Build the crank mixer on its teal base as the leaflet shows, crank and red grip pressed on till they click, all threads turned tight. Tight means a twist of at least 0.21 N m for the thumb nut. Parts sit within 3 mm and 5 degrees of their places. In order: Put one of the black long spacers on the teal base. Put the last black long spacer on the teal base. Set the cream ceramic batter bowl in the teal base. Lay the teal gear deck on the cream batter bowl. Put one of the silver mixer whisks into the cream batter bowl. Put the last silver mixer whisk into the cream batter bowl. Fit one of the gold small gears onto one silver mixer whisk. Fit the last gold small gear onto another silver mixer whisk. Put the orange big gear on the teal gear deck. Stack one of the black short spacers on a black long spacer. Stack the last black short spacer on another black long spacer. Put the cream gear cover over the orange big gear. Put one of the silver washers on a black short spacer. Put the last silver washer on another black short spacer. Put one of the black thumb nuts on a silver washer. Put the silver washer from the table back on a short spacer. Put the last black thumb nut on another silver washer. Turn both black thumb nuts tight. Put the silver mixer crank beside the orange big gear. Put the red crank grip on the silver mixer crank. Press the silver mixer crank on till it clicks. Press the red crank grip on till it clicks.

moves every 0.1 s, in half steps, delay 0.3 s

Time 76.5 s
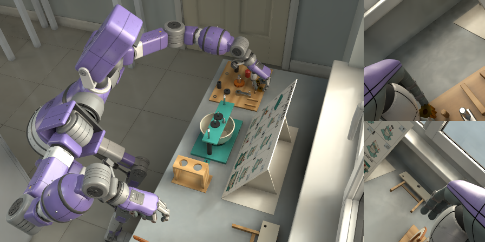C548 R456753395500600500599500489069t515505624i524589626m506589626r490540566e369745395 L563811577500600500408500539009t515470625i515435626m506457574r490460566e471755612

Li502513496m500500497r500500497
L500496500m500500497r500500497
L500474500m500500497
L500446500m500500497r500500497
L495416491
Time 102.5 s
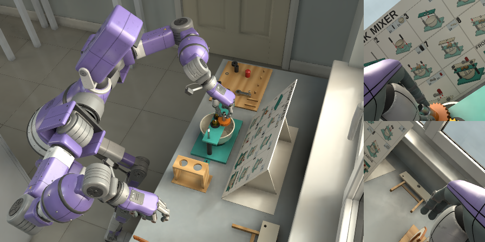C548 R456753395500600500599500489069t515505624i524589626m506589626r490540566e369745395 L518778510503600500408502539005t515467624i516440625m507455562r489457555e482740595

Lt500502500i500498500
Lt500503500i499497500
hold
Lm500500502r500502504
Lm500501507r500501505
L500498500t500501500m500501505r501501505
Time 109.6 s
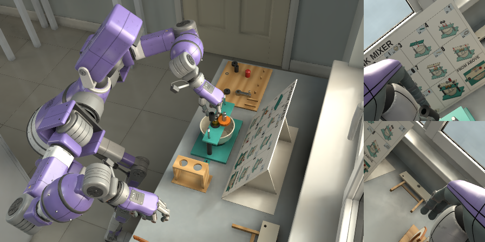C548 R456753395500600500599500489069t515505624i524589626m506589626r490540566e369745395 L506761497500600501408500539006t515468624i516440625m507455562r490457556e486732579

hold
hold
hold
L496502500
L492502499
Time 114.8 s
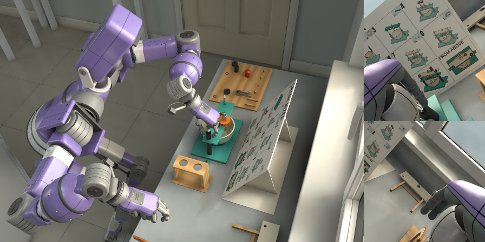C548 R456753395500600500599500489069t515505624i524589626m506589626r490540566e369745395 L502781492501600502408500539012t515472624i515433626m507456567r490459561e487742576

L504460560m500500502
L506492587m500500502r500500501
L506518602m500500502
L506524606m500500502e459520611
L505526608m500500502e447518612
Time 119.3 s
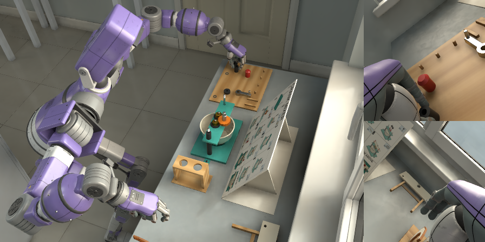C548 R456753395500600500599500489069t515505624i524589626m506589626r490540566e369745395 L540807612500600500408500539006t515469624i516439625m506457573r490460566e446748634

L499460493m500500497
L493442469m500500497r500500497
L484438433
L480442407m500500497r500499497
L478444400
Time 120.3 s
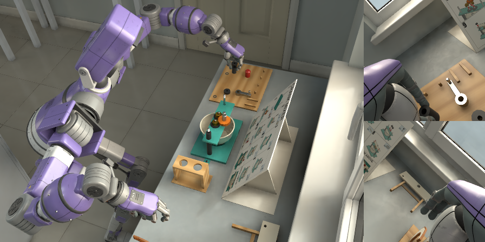C548 R456753395500600500599500489069t515505624i524589626m506589626r490540566e369745395 L534787587500600500408500539005t515468624i516439625m507456565r490458558e447745633

L479448398
L479448398
L478448400
L477448402
L476448400e555468438
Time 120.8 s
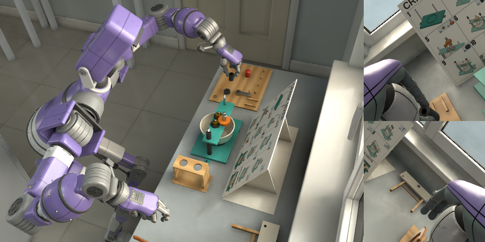C548 R456753395500600500599500488069t515505624i524589626m506589626r490540566e369745395 L529773560500600500408500539005t515468624i516439625m507455563r490458556e457742627

L481472419e540474449
L488504450
L496518479
L499514493
hold
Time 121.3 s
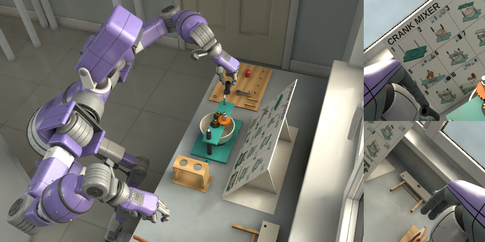C548 R456753395500600500599500488069t515505624i524589626m506589626r490540566e369745395 L523762536500600500408500539005t515468624i516439625m507455563r490458556e471736613

hold
hold
L497500501
L492502499501500498500
L490502498
L488502497502500496500
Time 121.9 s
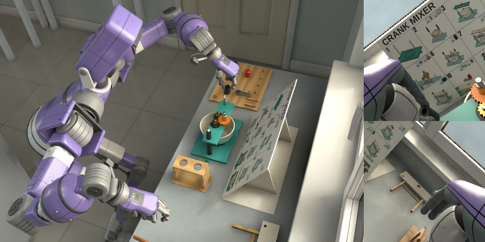C548 R456753395500600500599500489069t515505624i524589626m506589626r490540566e369745395 L523765535500600500408500539005t515468624i516439625m507455563r490458556e472737611

L488502497
L489504500
L494508500499500497500
L498510499
L500512500500500500500
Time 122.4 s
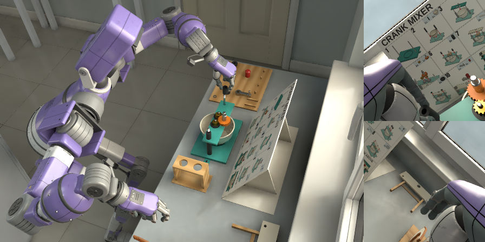C548 R456753395500600500599500489069t515505624i524589626m506589626r490540566e369745395 L521765534502600501408502539005t515468624i516439625m507455563r490458556e472737612

L500512500
L500512500
L500512500
L500512500
L500512500
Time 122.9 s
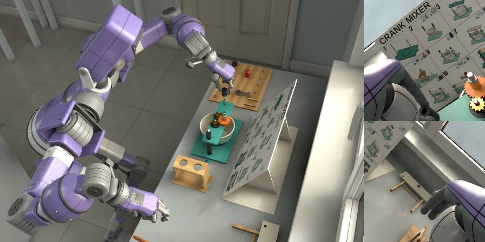C548 R456753395500600500599500489069t515505624i524589626m506589626r490540566e369745395 L520768534503600501408503539005t515468624i516439625m507455563r490458556e471738613

L500512500
L500512500
L500512500
L500512500
L500512500
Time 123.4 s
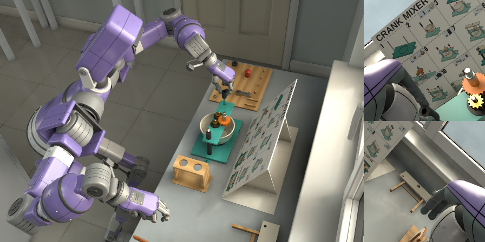C548 R456753395500600500599500489069t515505624i524589626m506589626r490540566e369745395 L520771534503600501408502539005t515468624i516439625m507455563r490458556e471740613

L500512500
L500512500
L500512500
L500512500
L500512500
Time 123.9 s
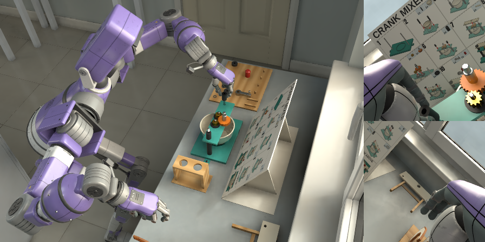C548 R456753395500600500599500489069t515505624i524589626m506589626r490540566e369745395 L520774534503600501408503539005t515468624i516439625m507455563r490458556e471741614

L500512500
L500512500
L500510500
L500510500
L500512500
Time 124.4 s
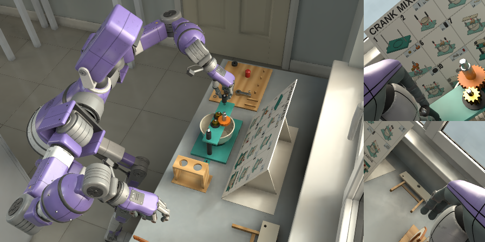C548 R456753395500600500599500489069t515505624i524589626m506589626r490540566e369745395 L520777534503600501408502539005t515468624i516439625m507455563r490458556e471742614

L500514500
L500512500
L500508500
hold
hold
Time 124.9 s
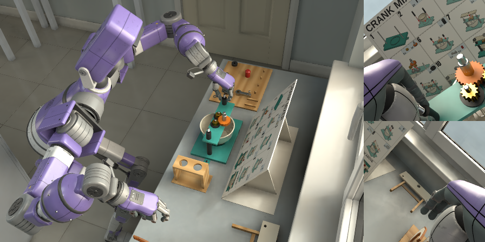C548 R456753395500600500599500489069t515505624i524589626m506589626r490540566e369745395 L520780534503600501408502539005t515468624i516439625m507455563r490458556e470744614

Lt502489497i501511497r500499500
Lt501495499i501505499
Lt500501500i501500500r500501500
Li500499500r500501500
Lt500502500i500498500
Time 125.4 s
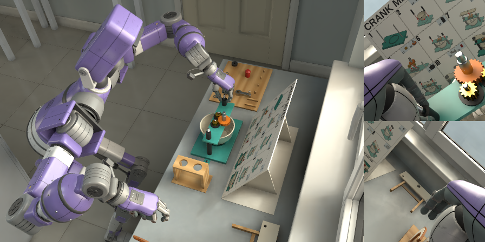C548 R456753395500600500599500489069t515505624i524589626m506589626r490540566e369745395 L520781534503600501408503539005t515468624i515439625m507455563r490457556e470744614

Lt500502500
Lt500502500i500498500
Lm500500501r500500501
Lt500501500i499498500m500501505r500501505
Lt500501500m500502507r500502506
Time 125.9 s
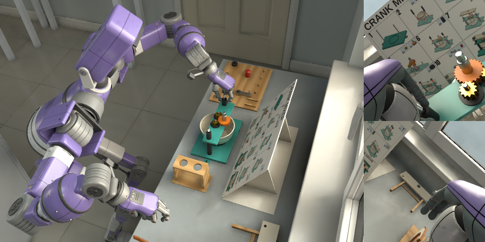C548 R456753395500600500599500489069t515505624i524589626m506589626r490540566e369745395 L520781534503600501408502539009t515470624i516437626m507455563r490458556e470744614

Rt500501500m500499500 Lm500501508r500502506
R518510499500502500500t500502500 L500484500t500504501i500497500r500501505
R541524495500504500500t500509500i500497500m500496499r500500499 L500460500i500497500m499499505r500500504e500474500
R566540492499506502500t500501500i500499500m500499500r500501500 L498438510t500503500e497470503
R586552490500508500500r500501500 L493428527500498500500e488472513
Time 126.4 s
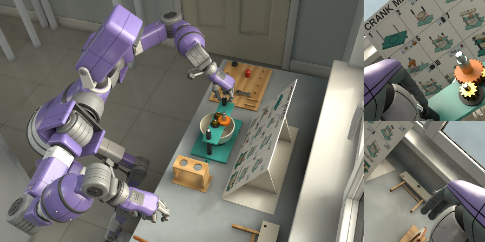C548 R456753395500600500599500488069t515505624i524589626m506588626r490540566e369745395 L520781534503600501408502539011t515472624i515434626m507457570r490460563e470744614

R597558490498508499500r500500501 L484440556m500500501e467478534
R601558490498508499500 L477458583499496502500
R600558489499510497500 L472474599499496502500
R601562490501510498500 L471484603501496503500
R601560490499510497500 L472482599501496503500
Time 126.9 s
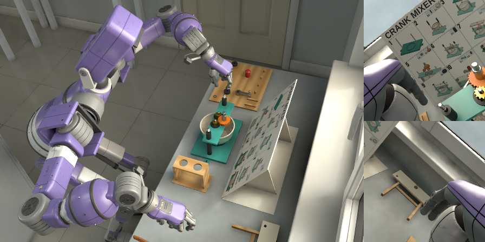C548 R476765393499600500598501483065t515507624i524587626m506587626r490541566e380741393 L517766542503600500407503538017t515475624i515431626m506457574r490460566e467738618

R602560488498508499500 L472480601501496503500
R602560488498508499500 L472480601499496502500
R600558489499510497500e598500520 L472480599499496502500
R600560489499510497500 L472480599499496502500
R600556487499510497500 L472480601501496503500
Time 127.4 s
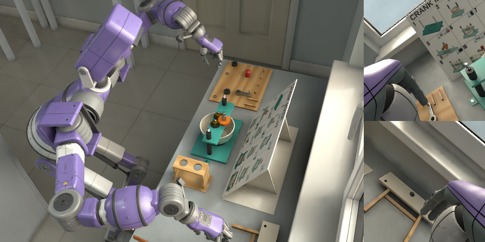C548 R502781390499600500597501475066t515506624i524587626m506587626r490540567e402738393 L510761569502600501406502534016t515475624i515431626m506457574r490460566e447739633

R600558489498510499500 L472480599501494503500
R601558490498510499500 L473482597
R588552491498508499500 L477484583499496502500e452510511
R566536492499506497500 L484488560
R537522494 L491494533
